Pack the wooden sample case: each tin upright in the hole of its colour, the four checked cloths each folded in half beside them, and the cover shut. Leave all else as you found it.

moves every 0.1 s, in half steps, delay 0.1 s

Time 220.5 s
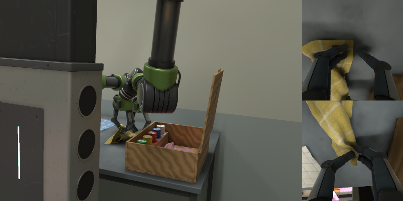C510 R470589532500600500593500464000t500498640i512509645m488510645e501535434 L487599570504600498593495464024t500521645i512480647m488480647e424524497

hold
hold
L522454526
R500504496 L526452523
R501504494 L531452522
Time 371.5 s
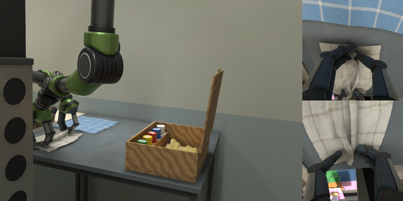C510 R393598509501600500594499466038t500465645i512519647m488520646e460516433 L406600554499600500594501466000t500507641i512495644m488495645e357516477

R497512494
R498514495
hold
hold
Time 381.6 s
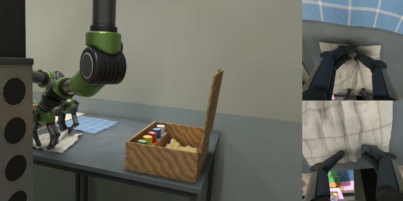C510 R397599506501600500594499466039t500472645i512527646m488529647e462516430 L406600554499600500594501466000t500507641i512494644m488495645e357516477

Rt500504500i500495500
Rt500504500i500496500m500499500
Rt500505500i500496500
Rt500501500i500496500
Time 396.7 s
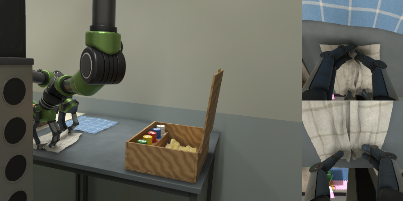C510 R398598506501600500598499480044t500469645i512530647m488530646e462516430 L406599554499600500594501466000t500507641i512494644m488495645e357516477

hold
hold
R497508496
R497514496
R497516496
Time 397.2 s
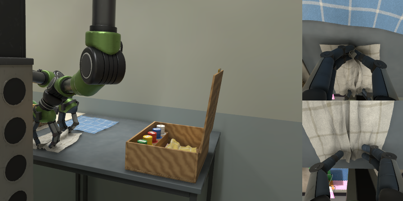C510 R398599506501600500598499480044t500469645i512530647m488530646e462516431 L406599554499600500594501466000t500507641i512494644m488495645e357516477

R497516496
R498512495
hold
R498510495
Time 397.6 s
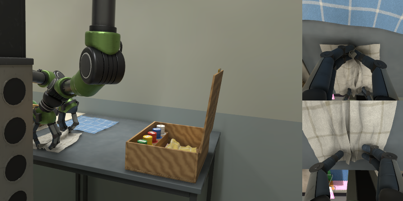C510 R398600506501600500598499480044t500469645i512530646m488530646e462516431 L406599554499600500594501466000t500507641i512494644m488495645e357516477

Rm500500501
hold
hold
Rt500504500i500495500m500496500
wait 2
Rt500504500i500499500m500496500
Rt500505500
hold
Rt500505500i500499500m500500501
Rt500505500
Rt500505500
Rt500506500m500499500
hold
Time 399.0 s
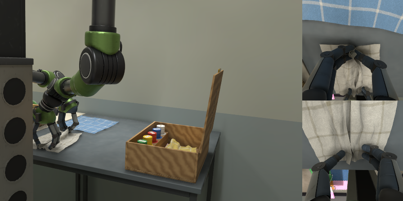C510 R397599506501600500598499480039t500474646i512530647m488531647e462516431 L406599554499600500594501466000t500507641i512494644m488495645e357516477

R501512494t500506500m500499500
Rt500507499m500499500
Rm500499500
Rt500507499m500499500
Rt500506499
Rt500506500i500501500
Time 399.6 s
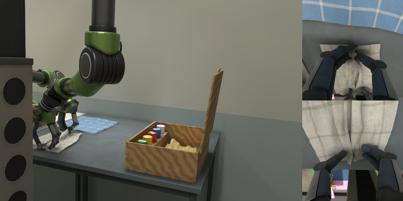C510 R397599506500600500598500480035t500478646i512530647m488531647e462516431 L406599554499600500594501466000t500507641i512494644m488495645e357516477

Rt500506500
Rt500506499
Rt500507499
Rt500507499m500499500
Rt500507499
Rt500507499
hold
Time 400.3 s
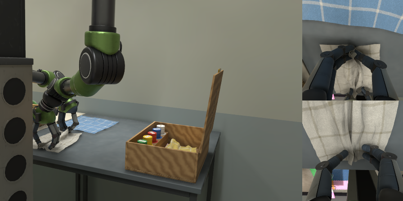C510 R397599506500600500598500480033t500481646i512530647m488532647e462516431 L406599554499600500594501466000t500507641i512494644m488495645e357516477

Rt500507499
hold
Rt500506499
Rt500506499
Rt500506499
Rt500506500
hold
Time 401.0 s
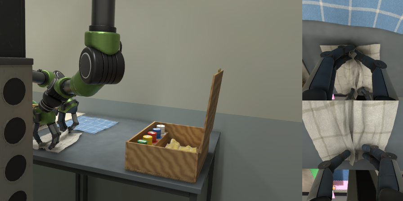C510 R397599507500600500598500480027t500487647i512530646m488532647e462516431 L406599554499600500594501466000t500507641i512494644m488495645e357516477

Rt500507499
Rt500508499
hold
Rt500508499
Rt500509499
hold
Rt500509496i500496499m500496499
Rt500518490i500488497m500488497
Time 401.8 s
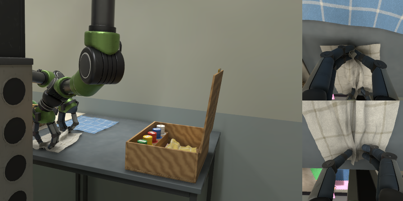C510 R397599507500600501598500480020t500493647i512530646m488530647e462516431 L406599554499600500594501466000t500507641i512494644m488495645e357516477

Rt500524485i500481495m500481495
Rt500521486i500482495m500481495
Rt500512492m500483496
Rt500510495i500487497
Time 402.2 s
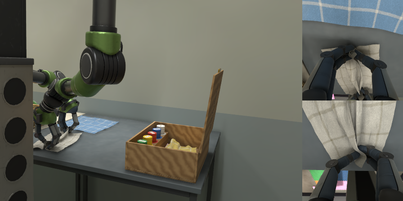C510 R398600506501600500598499481000t500509638i512521644m488521644e462516431 L406599554499600500594501466000t500507641i512494644m488495645e357516477

hold
Rt500510494i500486496m500486496
Rt500511494m500485496
Ri500485495
Rt500511493
Ri500484495m500484495
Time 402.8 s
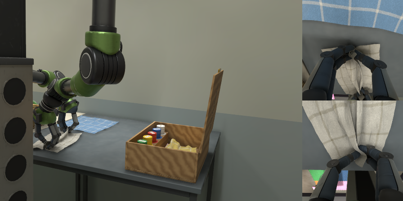C510 R398600506501600500598499481000t500510639i512521645m488522645e462516431 L406599554499600500594501466000t500507641i512494644m488495645e357516477

R494502494 L500496496
R493496496 L502492497
R490490497 L503488495
R490484497500500500500 L503486495
R492482498 L503486495
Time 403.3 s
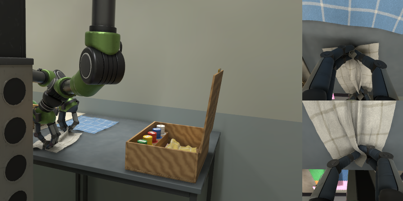C510 R397599506501600500598499480000t500510639i512521645m488521645e462516431 L406598554499600500594501466000t500507641i512494644m488495645e357516476

R493482496 L503486495
R492482498 L504486493
R492482498 L506486494
R492482498 L505486496
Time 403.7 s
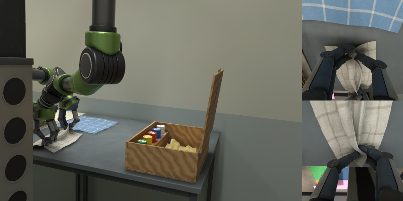C510 R396595507501600500598499481000t500510639i512521645m488521645e462516431 L407595553499600500594501466000t500507641i512494644m488495645e356516475

R492482498 L503486495
R492484498 L503486495
R492484498 L503486495
hold
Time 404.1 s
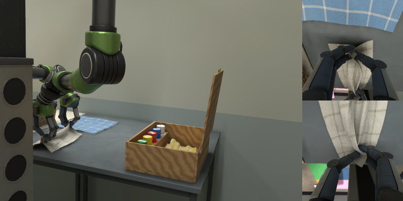C510 R395592507501600500598499481000t500510639i512521645m488521645e462516431 L408592553499600500594501466000t500507641i512494644m488495645e356516475

hold
hold
L500502496
hold
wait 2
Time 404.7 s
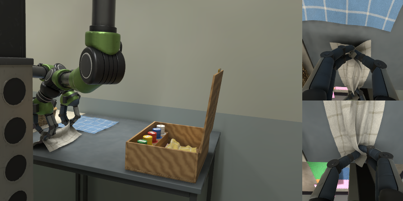C510 R395591507501600500598499481000t500510639i512521645m488521645e462516431 L408591553499600500594501466000t500507641i512494644m488495645e356516474

R498494495500502500500 L502494497500498500500
R501484494 L506484494500496500500
R505470491500504500500 L511470492501492498500
R506460490500506500500 L514462492501488498500
R509456489500508500500 L518456492501488498500
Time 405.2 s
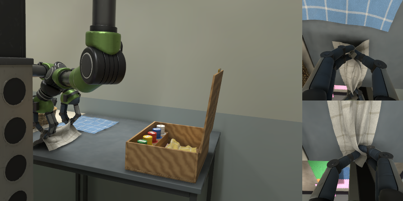C510 R396587507501600500598499479000t500510639i512521645m488521645e463516429 L409587553499600500595501469000t500507641i512494644m488495645e355516473

R510454490500508500500 L522454489501488498500
R513454489 L525454489
R516456488498506499500 L526456487500498500500
R518456487 L526456487
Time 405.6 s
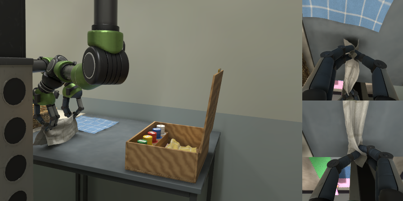C510 R398579506500600500597500475000t500510639i512521645m488521645e465516426 L413579552500600500597500475000t500507641i512494644m488495645e355516472

R521456487 L528456486
R522458485501504498500 L528458486500504500500
R521458487501504498500 L531458485
R522460485 L531460485498504499500
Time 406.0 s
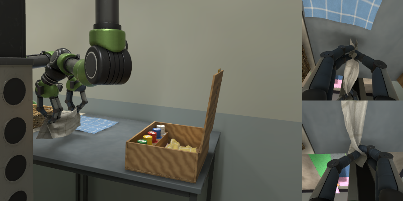C510 R402571504500600500596500473000t500510639i512521645m488521645e468515423 L417572550500600500596500473000t500507641i512494644m488495645e355516473

R522460485500504500500 L531460485498504499500
R524462486 L534460484
R524462486498504499500 L534462484500504500500
R526464487499504497500 L536462485500504500500
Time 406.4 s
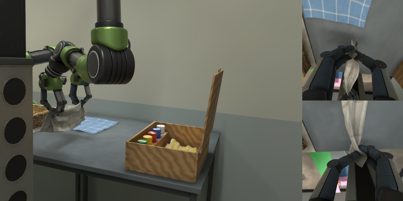C510 R406564503500600500596500471000t500510639i512521645m488521645e470514419 L423564548500600500596500471000t500507641i512494644m488495645e356516474

R524464486499504497500 L534464484500504500500
R520470488501504498500 L530470487500504500500
R516478488 L525478489
L514488492
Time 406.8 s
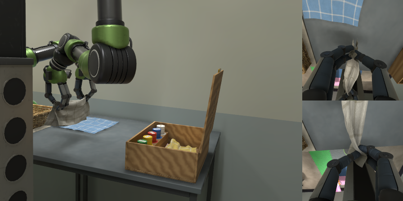C510 R411558501500600500595500469000t500510639i512521645m488521645e471514416 L428558546500600500595500469000t500507641i512494644m488495645e358516477

R501496494498502499500 L507496492
hold
hold
hold
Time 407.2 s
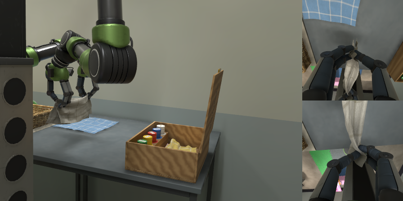C510 R412557501500600499595500469000t500510639i512521645m488521645e471514416 L430557546500600500595500469000t500507641i512494644m488495645e358516477

R494504494
hold
R492506493
hold
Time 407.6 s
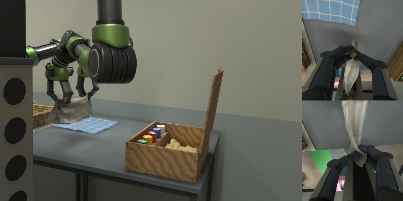C510 R412557501500600499595500469000t500510639i512521645m488521645e471514416 L430557546500600500595500469000t500507641i512494644m488495645e358516477

hold
hold
hold
L500504496
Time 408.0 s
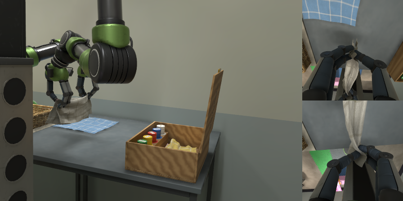C510 R412557501500600499595500469000t500510639i512521645m488521645e471514416 L430557546500600500595500469000t500507641i512494644m488495645e358516477

hold
hold
B500495500
B500483500
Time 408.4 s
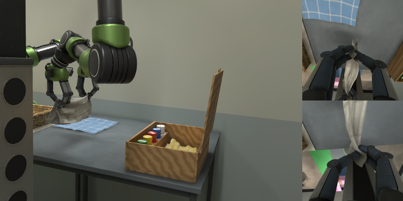C510 R412557501500600499595500469000t500510639i512521645m488521645e471514416 L430557546500600500595500469000t500507641i512494644m488495645e359516477

B500470500
B500458500
R508504490502500501500 B500449500
B500444500
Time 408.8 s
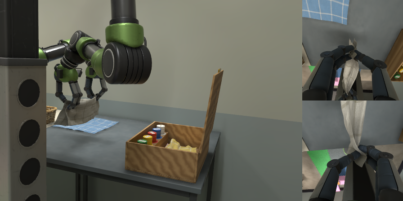C510 R428557495500600499595500469000t500510639i512521645m488521645e487514409 L446557539500600500595500469000t500507641i512494644m488495645e375516471

R497504494 B500443500
B500446500
B500452500
B500461500
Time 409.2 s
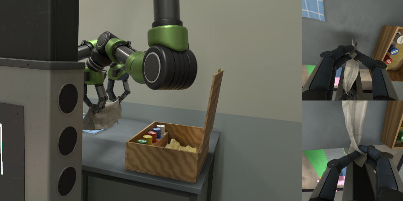C510 R451557486499600500595501469000t500510639i512521645m488521645e510514401 L470557530500600500595500469000t500507641i512494644m488495645e397516462

B500472500
B500485500
hold
hold
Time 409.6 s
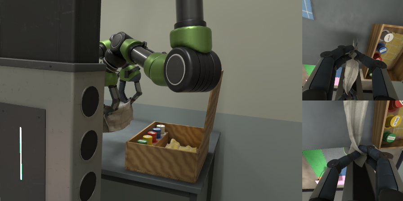C510 R459557483499600500595501469000t500510639i512521645m488521645e517514398 L477557528500600500595500469000t500507641i512494644m488495645e405516459

hold
hold
hold
hold
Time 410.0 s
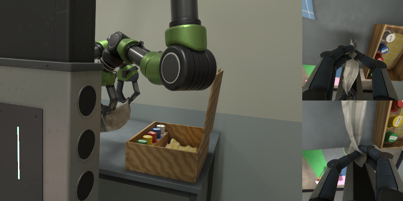C510 R457557484500600500595500469000t500510639i512521645m488521645e517514398 L475557528500600500595500469000t500507641i512494644m488495645e404516459

R503500495502500501500 L500498496 B500500500
R497500496
R495500497500500500500
hold
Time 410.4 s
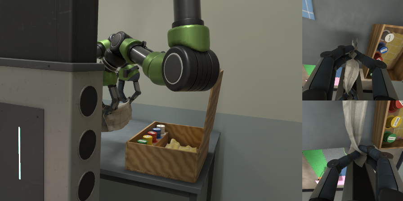C510 R458556483499600500595501469000t500510639i512521645m488521645e517514398 L476556528500600500595500469000t500507641i512494644m488495645e404516459

hold
hold
hold
hold
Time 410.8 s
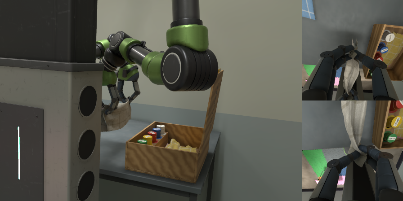C510 R458556484499600500595501469000t500510639i512521645m488521645e517514398 L475556528500600500595500469000t500507641i512494644m488495645e404516459

R494504494 L500502496
hold
hold
L502502497
R503498495 L509496496
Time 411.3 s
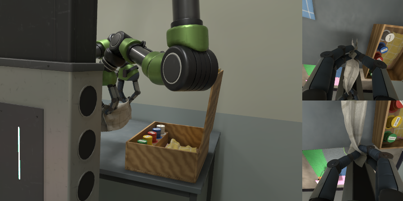C510 R458556484499600500595501469000t500510639i512521645m488521645e517514398 L475556528500600500595500469000t500507641i512494644m488495645e404516459

R511490492 L519488495
R525478491 L532478492
R536472488499502497500 L544472490
R546472487 L555472487
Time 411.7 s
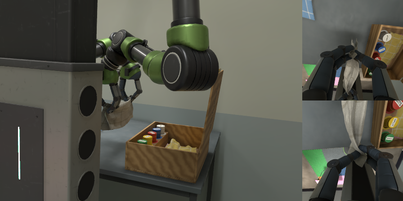C510 R461554483499600500595501469000t500510639i512521645m488521645e517513395 L479554528500600500595500469000t500507641i512494644m488495645e406516462

R552476485 L561476486
R554484484 L563482485
R557490484 L564488483
R558494482 L567492482501502498500
